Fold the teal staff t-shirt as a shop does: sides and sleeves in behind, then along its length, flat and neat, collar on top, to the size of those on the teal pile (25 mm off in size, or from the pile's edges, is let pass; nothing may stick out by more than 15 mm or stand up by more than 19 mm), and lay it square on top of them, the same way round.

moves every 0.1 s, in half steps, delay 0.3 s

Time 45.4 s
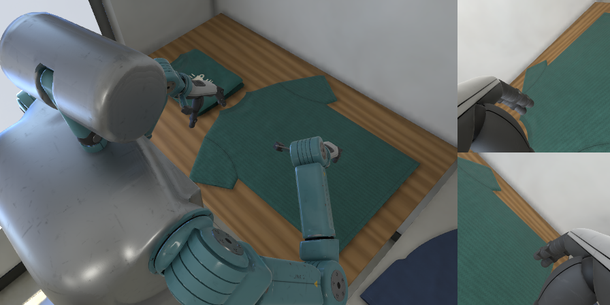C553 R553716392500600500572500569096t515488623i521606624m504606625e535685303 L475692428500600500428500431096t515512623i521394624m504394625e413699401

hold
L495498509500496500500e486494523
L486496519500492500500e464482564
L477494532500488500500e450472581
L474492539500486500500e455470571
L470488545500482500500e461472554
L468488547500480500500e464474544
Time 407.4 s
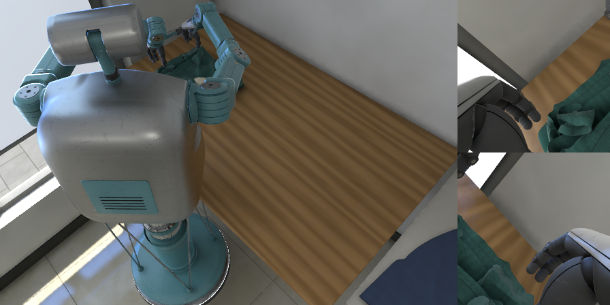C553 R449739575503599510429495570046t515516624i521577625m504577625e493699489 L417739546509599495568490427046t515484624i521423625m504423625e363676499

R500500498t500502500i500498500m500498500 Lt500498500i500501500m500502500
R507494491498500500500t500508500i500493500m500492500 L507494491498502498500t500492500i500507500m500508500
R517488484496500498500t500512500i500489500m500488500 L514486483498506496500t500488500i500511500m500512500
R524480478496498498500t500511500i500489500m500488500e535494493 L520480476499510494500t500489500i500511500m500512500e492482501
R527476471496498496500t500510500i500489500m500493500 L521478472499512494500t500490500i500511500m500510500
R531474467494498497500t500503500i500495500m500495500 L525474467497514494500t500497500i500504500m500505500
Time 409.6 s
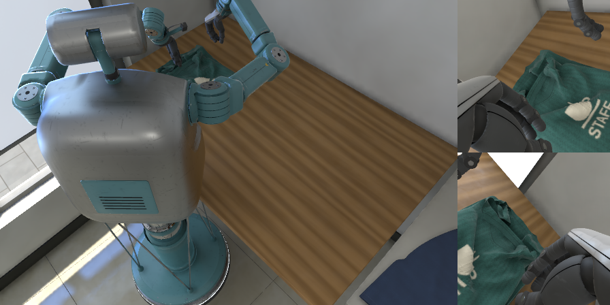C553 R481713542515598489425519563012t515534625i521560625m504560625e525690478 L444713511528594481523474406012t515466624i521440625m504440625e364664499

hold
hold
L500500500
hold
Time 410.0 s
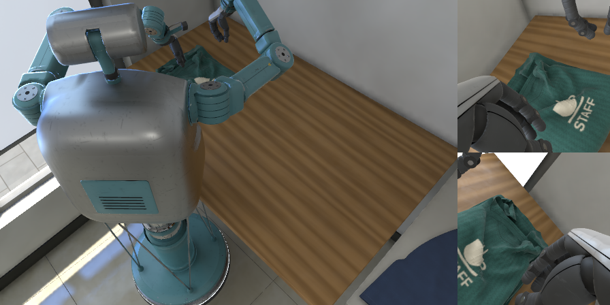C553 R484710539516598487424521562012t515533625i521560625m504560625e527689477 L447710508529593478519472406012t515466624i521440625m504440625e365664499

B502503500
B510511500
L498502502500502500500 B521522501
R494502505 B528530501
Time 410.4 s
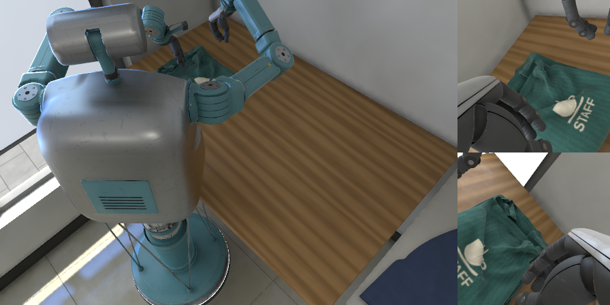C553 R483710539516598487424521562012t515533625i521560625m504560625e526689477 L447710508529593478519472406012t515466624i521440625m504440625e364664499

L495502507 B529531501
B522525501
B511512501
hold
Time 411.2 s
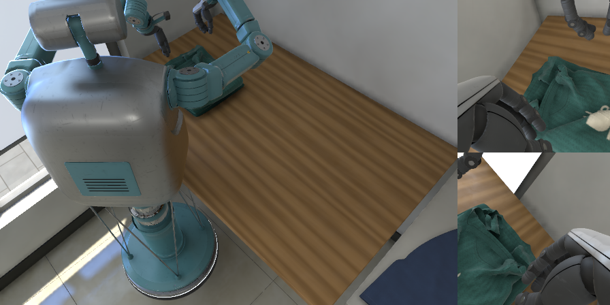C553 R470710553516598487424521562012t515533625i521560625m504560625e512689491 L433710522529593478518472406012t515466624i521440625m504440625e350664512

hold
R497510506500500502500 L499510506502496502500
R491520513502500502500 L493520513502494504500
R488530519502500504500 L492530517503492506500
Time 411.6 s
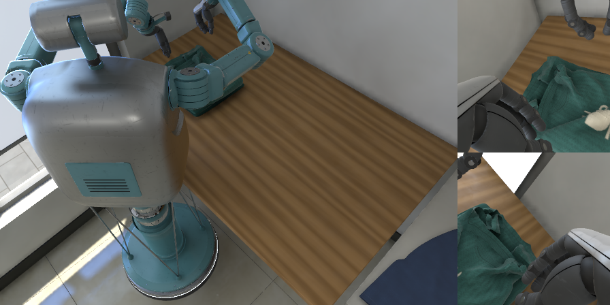C553 R469710553516598487424521562012t515533625i521560625m504560625e512689491 L433710522529593478518472406012t515466624i521440625m504440625e350664512

R488532521504500504500 L490534519505490508500
R488538523505500506500 L490538523507486509500
R484542526505500506500 L488540525507486509500
R483544530505500506500 L487544527507486509500
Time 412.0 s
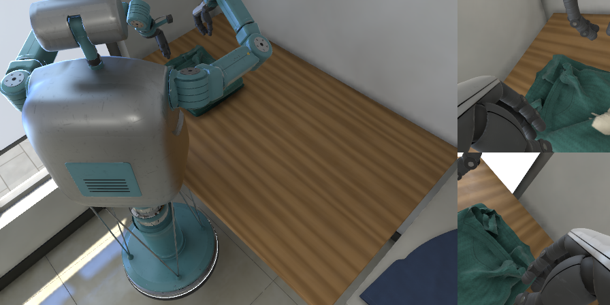C553 R467715557514598489424518562012t515533625i521560625m504560625e511692492 L431716526527595482524475406012t515466624i521440625m504440625e351666513

R481546532505500506500 L487546529507484509500
R481546530507500505500 L487546529507484509500
R483548530507500505500 L487546529507484509500
R483546530507500505500 L487546527507486509500
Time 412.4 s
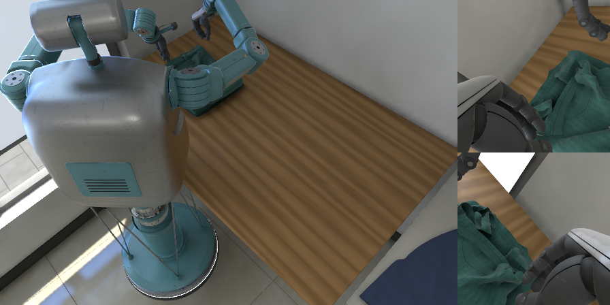C553 R463724563510599491423513562012t515533625i521560625m504560625e507696493 L428725532521597489536482408012t515466624i521440625m504440625e354669513

R483544528505500506500 L488544525507486509500
R484540526505500506500 L488538525507486509500e518534496
R488536523505500506500 L490536521505488508500e516544496
R488530519 L492530519505490508500e512546495
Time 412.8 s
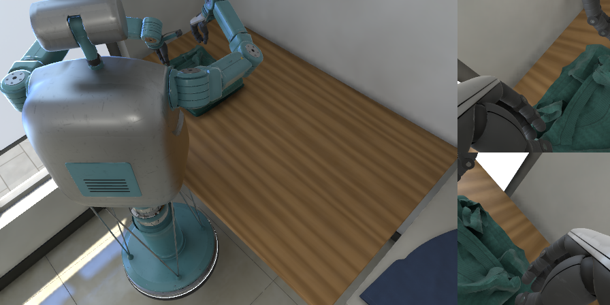C553 R459734569506600495422508563012t515533625i521560625m504560625e503700494 L425734538516599496546489412012t515466624i521440625m504440625e357674512

R489526515502500504500 L493524515505492506500e507542493
R495514509 L497514508
L498506502
R500500502
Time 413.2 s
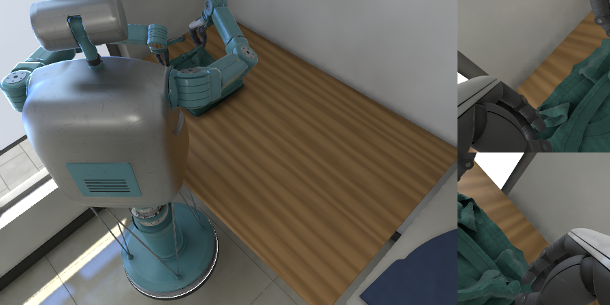C553 R456741573503600497422504563012t515533625i521560625m504560625e499702495 L423741542510599500554494416012t515466624i521440625m504440625e360683511

hold
hold
R498504500500504500500t500494499i500506500m500505500 L500506502500498502500t500506500i500495500m500494500
R494508503500506500500t500489499i500511500m500511500 L502514504498496502500t500512500i500489500m500489500
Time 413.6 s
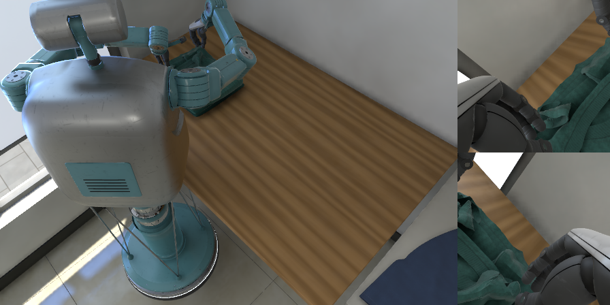C553 R457741574503600498422503563012t515533625i521560625m504560625e498702495 L423741542510599500554495416012t515466624i521440625m504440625e360684511

R492512505500508498500t500489500i500511501 L505518506498494502500m500489500
R493512507500508498500 L503518506498494502500
R493512507500508498500i500503500 L503518506
R492512505500506500500 L503518506498496502500e510518495
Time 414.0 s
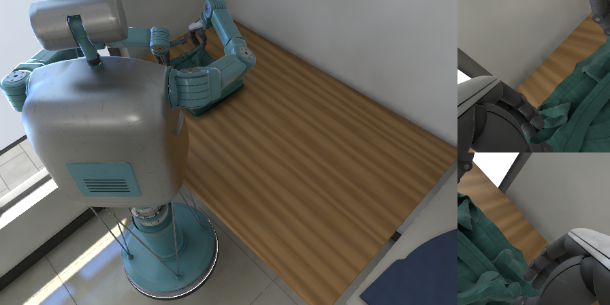C553 R455743574503600497425504566032t515524624i521570625m504570625e498703495 L423744543509600500557495418032t515477625i522430625m504430625e362685510

R494512505498506500500 L503518506498494502500e509524493
R494512505498506500500 L502518504e509524493
R496512504 L500516502
R498516502500502500500 L500514500
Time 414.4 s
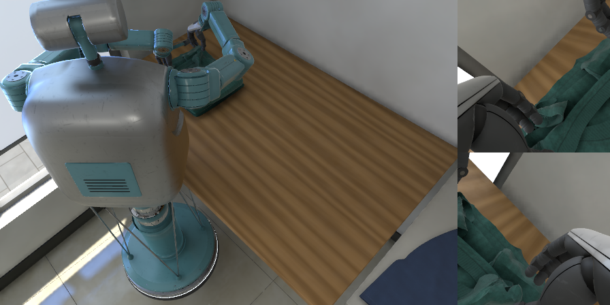C553 R454745575503600497428505569035t515522625i521572625m504571625e496704496 L424747544508600499559494420035t515478624i522429625m504428625e364688509

R500518500 L500514500
R500518500 L500514500
R500518500 L500514500
R500518500 L500514500
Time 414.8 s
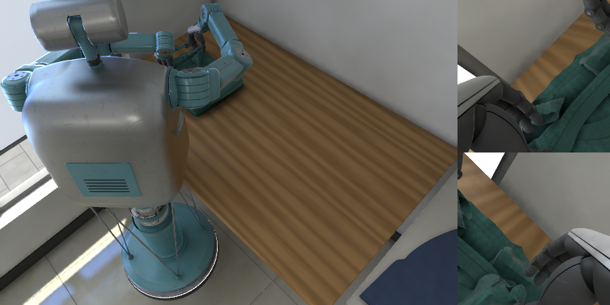C553 R454748576503600496429505570035t515521625i521572625m504571625e495705496 L424750544507600499560495420035t515478624i522429625m504428625e365691508

R500518500 L500514500
R500516500 L500512500
R500516500 L500512500
R500518500 L500514500
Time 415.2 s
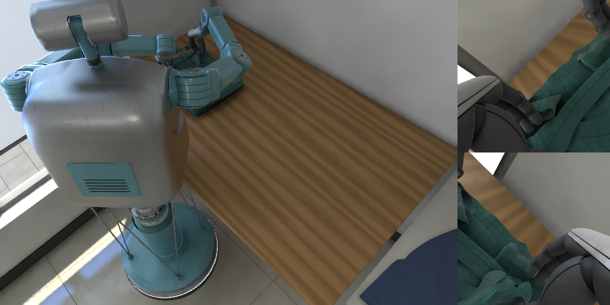C553 R454752576503600496429505571035t515521625i521572625m504571625e494706495 L424753544507600499560495420035t515478624i522429625m504428625e365693508

R500518500 L500514500e501520492
R500516500 L500512500e501522492
R500510500 L500508500
hold
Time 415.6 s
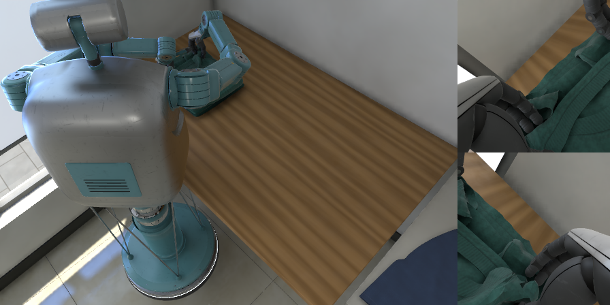C553 R454756576503600496429505571035t515521625i521572625m504571625e493707495 L424756544507600499560495420035t515478624i522429625m504428625e365695507

hold
hold
hold
R500500500
hold
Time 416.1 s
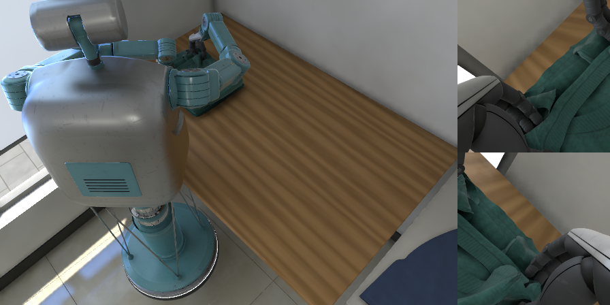C553 R454757576503600496429505570035t515521625i521572625m504571625e493708495 L424757544507600499560495420035t515478624i522429625m504428625e365696506

R500504500502500500500 L500502500502498502500
R500506500504500502500 L500506500
R502508498504500504500 L502508498504500504500
R502508498505500506500 L500508498504500504500
R500508500 L500508498504500504500
R500506500502500502500 L500506500
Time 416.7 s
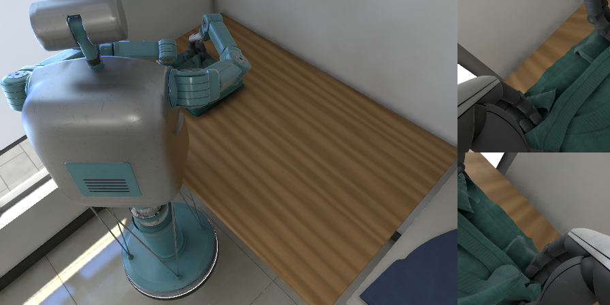C553 R454758576502600498429503571035t515521625i521572625m504571625e494709494 L424758544506600501560497420035t515478624i522429625m504428625e366697506

R500504500 L502504500502500502500
hold
L500502500i499499501
Rt501501499
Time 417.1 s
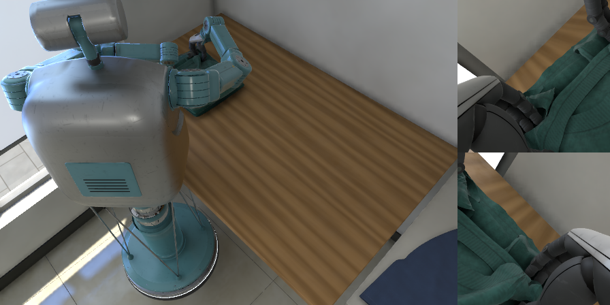C553 R454759576500600500429500571035t515521625i521572625m504571625e494710493 L424759544504600503560500420035t515478624i522429625m504428625e367697506

hold
hold
hold
R498500504 L498500502
R497500506500502502500t500503500i500498500m500499500 L495500507
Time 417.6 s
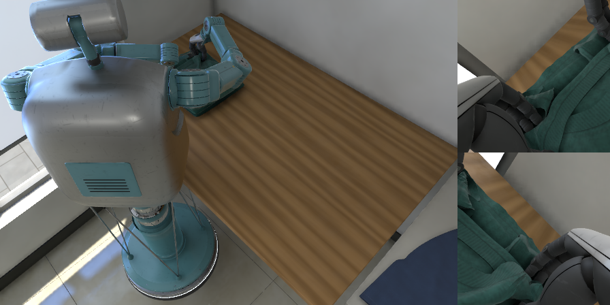C553 R454759576500600500429500571035t515522624i521572625m504571625e494710493 L424759544504600503560500420036t515478624i521428626m504428625e367698505

R493500511t500508499i500495499m500498499 L493500509i500500499
R493500511t501513498i500492499m500496499 L491500511i501500499
R491500513t500510498 L489500511
R491500515t500504500i500497500 L487502513
R490500517t500499501m500499501 L487502513500498500500
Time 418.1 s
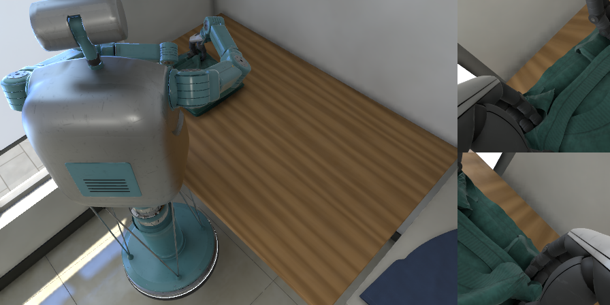C553 R453759577500600500430500571026t516528623i521568624m504569624e492709494 L423759546504600503560500420035t515479624i521429625m504428625e366697506

R490500517502500502500t500497501i500501500m500499501 L487500513t500499500
R491500515502502502500 L487500513
R491502515 L489500513
R491502515t500499501i500501501 L489500513
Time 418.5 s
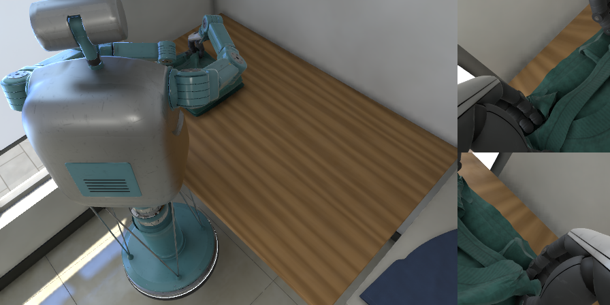C553 R451759580500600500430500571020t516531623i521565624m504567624e489708496 L420759548504600503561500421036t515479624i522428625m504428625e364697506

R493500513 L489502511
R493500511i500501501 L491502509
R495500509 L495500507
R497502506m500499500 L496500504
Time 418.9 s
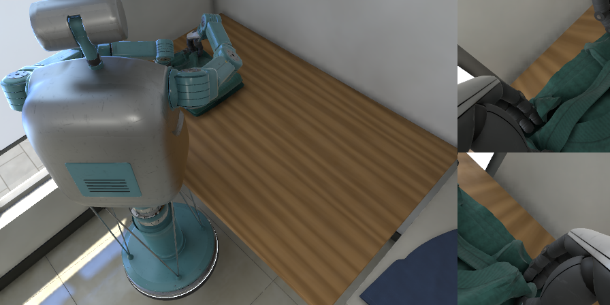C553 R449759583499600501430499572023t516528624i521565625m504566625e485706498 L418759550504600503561500421036t515479625i522428625m504428625e363697507

Rt500501500
hold
R500500500 Lt500498499
Ri500499500
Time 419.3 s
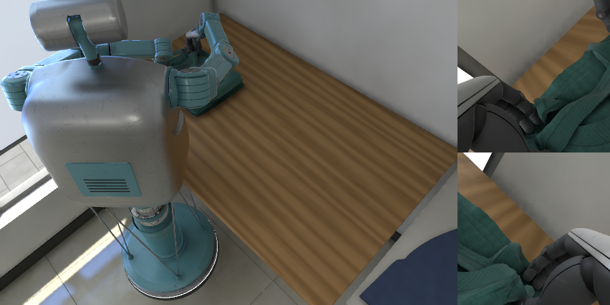C553 R449759584499600501430499572023t516527625i521566625m504565625e483705500 L417759552504600503561500421036t515479625i522428625m504428625e362697507

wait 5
Lt499500500
hold
Li500499500
Lt501495500i499502500m500502500
Lt501490498i499506499m500503499
Lt501487498i499508499m500505499
Lt501491498i500505499
Lt500498500i500501500
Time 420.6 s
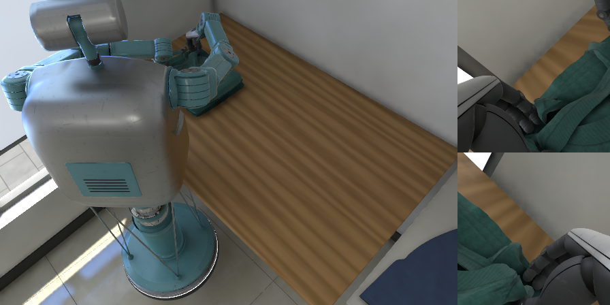C553 R449759584499600501430499572022t516527625i521565625m504565625e483705499 L417759552504600503561500421033t515477624i521429625m504429625e362697507

hold
Lt499503501
Lt500503501i500499501m500500501
Lt500503501i500498501
hold
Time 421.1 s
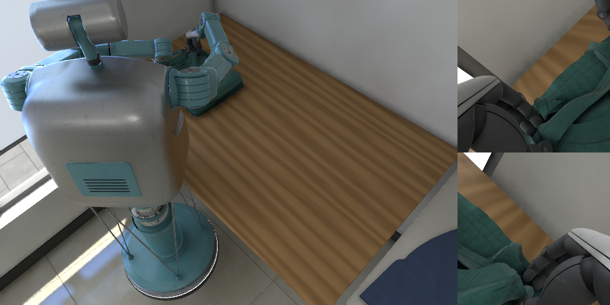C553 R449759584499600501430499572022t516527625i521565625m504565625e483705499 L417759552504600503561500421023t516471624i521433625m504433625e362697507

Lm500501500
hold
hold
Lt500501500
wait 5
Lt500501501
hold
hold
hold
hold
Li500501500
hold
hold
R500502500498500498500 L500502502498498498500m500501500
R500504500498500496500 L500504502
R498504502495500494500 L500506500496500496500
R498504500495502494500 Lt500499500
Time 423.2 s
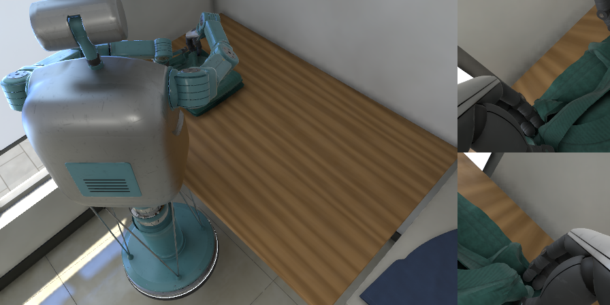C553 R449759584500600500430500572022t516527625i521565625m504565625e483705500 L417759552505600503562499421024t515473624i521434625m504434625e362697507

L500504500498500498500
L500502500
hold
hold
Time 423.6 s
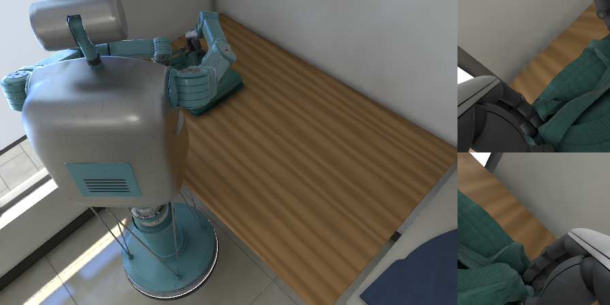C553 R448759584503600498431503572022t516527625i521565625m504565625e481704501 L417760552506600501561497421023t515472624i521434625m504434625e362697507

hold
R498502502i500501500m500500501 L498502504t500501500
R496502504t499494500i500508501m500507501 L497502506t499509501i501492501m500491501
R495502507t499483500i500519501m500519501 L497502506t499522501i501478501m500478501
R495502507t500477500i500524500m500520501 L495502507t500529500i500471500m500476501
R495502507498500500500t500478499i500521499m500523499 L495502507t500527499i500474499m500478500
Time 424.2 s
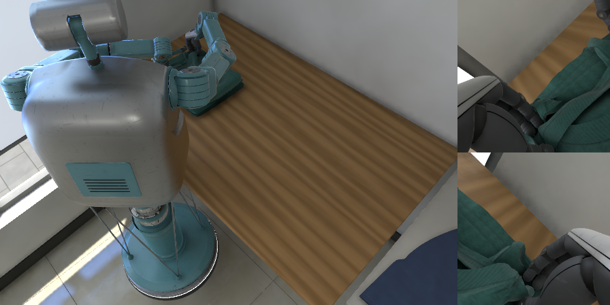C553 R448760584503600498431503572023t516527625i521565625m504565625e480703501 L417760552506600501562497421023t515472624i521434625m504434625e362697507

R494500505t501483499i500511499m500513499 Lt501521497i500482498m500486499
R496500504t500488498m500506499 L496500504498500498500t501514497i500489498
R496500504i500501500m500501500 L497500506i500496499m500497499
R495500507t500496499i500499500 L495500507i500503501
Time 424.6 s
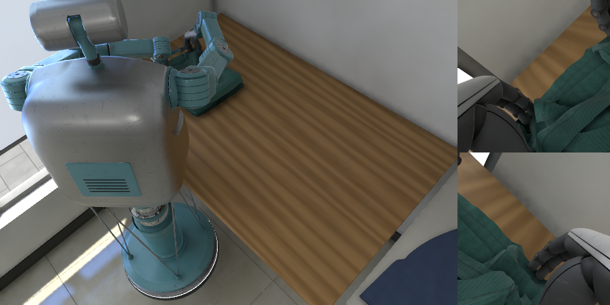C553 R447760586502600497431504572068t515505625i521589625m504588625e477702502 L416760553506600501562497421079t515501625i521404626m504408626e361697507

R494500505500500498500t500499500 L496500504t500497501i500505501
R496502504t500503501m500499500 L496500504t500494502i500505501
R496502504t500511502i500495500m500497500 L497502506t500493502
R494500505t500506501i500501500m500500501 L495502507t500495501
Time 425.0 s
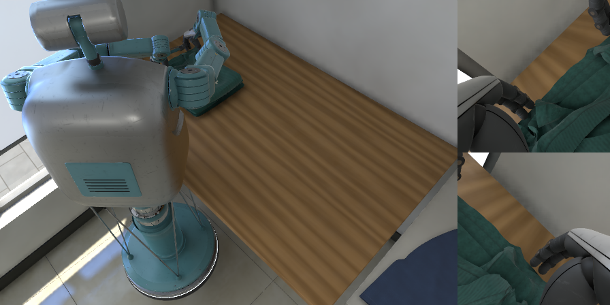C553 R446760587502600497431504572080t515496623i521591625m504591625e475700503 L415760554507600500562495421094t516511623i521400625m504404625e360697507

R494500505t500506501i500497500m500498500 L494502505
R495502507t500509500i500494500m500497500 L496500504t499497500
R495502507t501500500i500501500m500501500 L496500504
R494500503t500498500i500504500 L497500506
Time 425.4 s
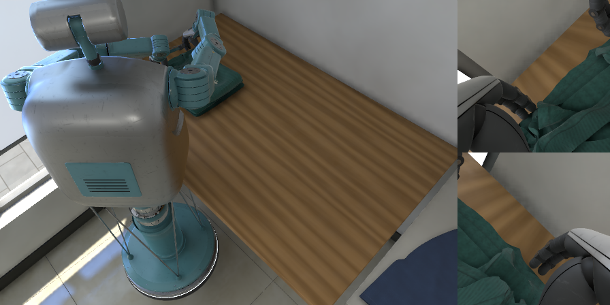C553 R445760587503600497431505572072t515503625i521589625m504590626e472698504 L414760555507600500562495421086t516504624i521403625m504404625e360697507

R496502500 L497502506
Rt500497500
L498500500
R498500500t501499499
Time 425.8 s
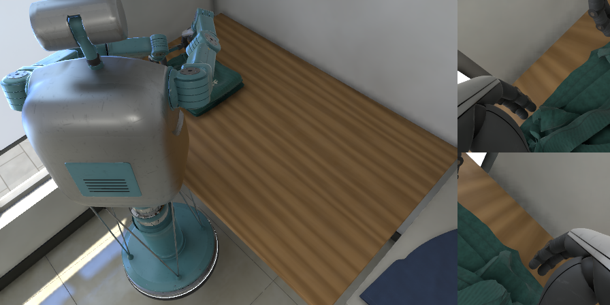C553 R444760588503600497431505572072t515503625i521590625m504590626e468696505 L413760556507600500561495421085t515503624i521403625m504403625e360697508

hold
hold
hold
Rt501500500 Lt500499500
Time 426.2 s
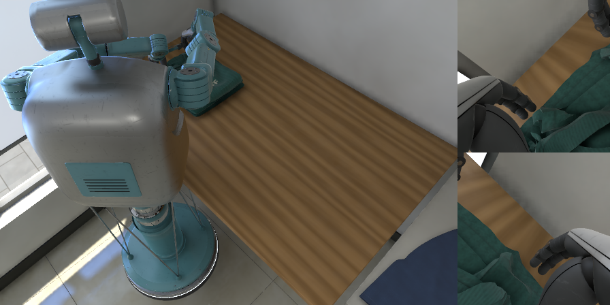C553 R444760588503600497431505572074t515502624i521591625m504591626e468695506 L413760556507600500561495421085t515503624i521403625m504403625e359697508

hold
Rt501501501 Lt501499501
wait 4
Rt501501500
hold
Rt500501500 Lt500500499
hold
hold
Lt499500500
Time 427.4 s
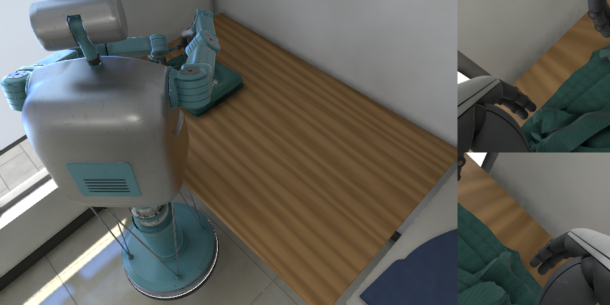C553 R444760588503600497431505572073t515503625i521591625m504591626e468695506 L413760556507600500561495421085t516503625i521403625m504403625e359697508

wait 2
R498498504502500500500 L498500502
R499498510504502502500 L494500505t500499500
R499496512506504503500 L493498507502498502500
R497496512509504505500 L491498509504498504500
R499498510511504505500 L491498509504498504500
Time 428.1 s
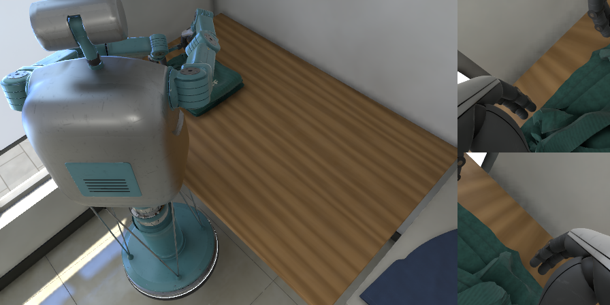C553 R444760589503600498431504572073t515503625i521591625m504591626e467694506 L413760557507600500561495421086t515504624i521403625m504403625e359697508

R497498512513506507500 L489498509504498504500
R497496514513506507500 L489498509504498504500
R495496515513506507500 L489498509504500504500
R495496513513504505500 L489498509504500504500
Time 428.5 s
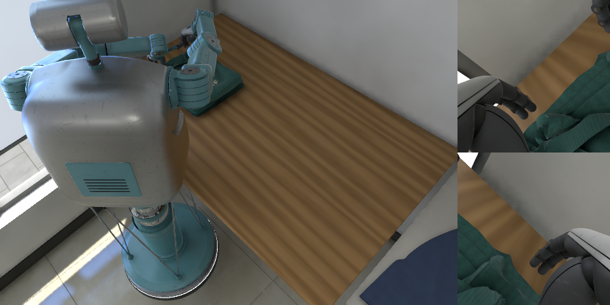C553 R444759591500600504433497574073t515503625i521591625m504591626e472699504 L411760558505600502563498422085t515503624i521403625m504403625e359697508

R495496511513504505500 L489498509506498503500e498508498
R497496510511504505500 L489498509504498504500t500498501e500510498
R499498510509506505500 L491498509504498504500
R497498510509504505500 L493498507504498504500
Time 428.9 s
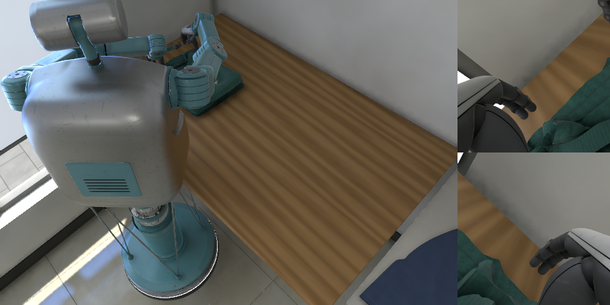C553 R442758595496599513436488576073t515503625i521591625m504591626e474703502 L409759560502600505563503422086t515504624i521403625m504403625e358697508

R497498508508504503500 L494498505
hold
hold
hold
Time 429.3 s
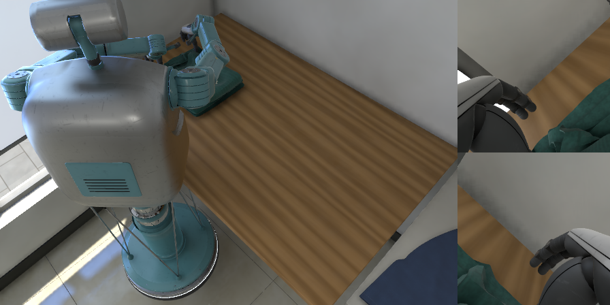C553 R442758597493598519439481577073t515503625i521591625m504591626e476705501 L407759562500600509564507424084t515503625i521403625m504403625e358698508

hold
Lt500500499
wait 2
Rt500500499
hold
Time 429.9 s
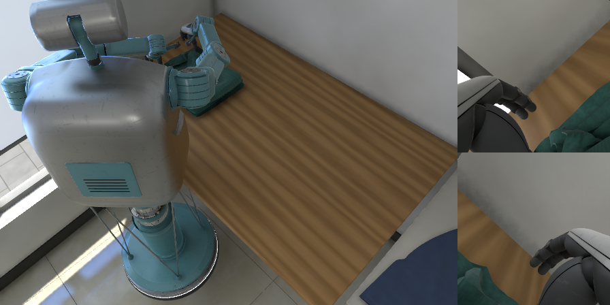C553 R442758597493598521440479577073t515503625i521591625m504591626e476705501 L407759562500600509564507424085t515503624i521403625m504403625e358698508

hold
Lt500500501
hold
Rt500500501
Lt500499500
R500494500 L500494500
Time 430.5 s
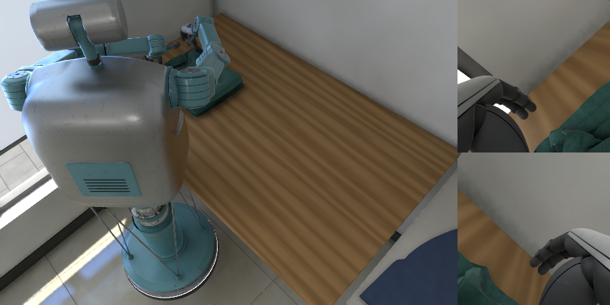C553 R442757597493598521440479577074t515502624i521591625m504591626e476705501 L407759562500600509564507424086t515504625i521403625m504403625e358698508

R500484500 L500484500
R500474500 L500474500
R500468500 L500468500
R500468500e518490502 L500468500
R500472500 L498472500
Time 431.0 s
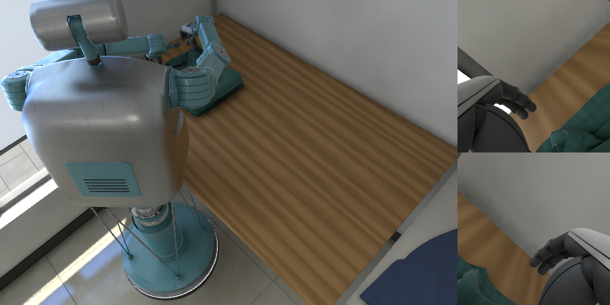C553 R442755597493598521440479577074t515502625i521591625m504591626e477705501 L407757562500600509564507424085t515503624i521403625m504403625e357697508

R500482500 L498482500
L500492502
hold
hold
